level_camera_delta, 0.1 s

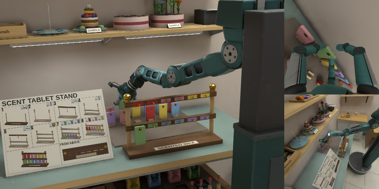R -119 546 1791, -29 60 75, 69 -40 60, 44, tips 0 -33 152, 21 12 150, -29 17 152. Base. Camera 667, -1 28 96, 100 3 0

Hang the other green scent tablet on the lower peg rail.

R500480500500500500485t500507498i500500500m509495498
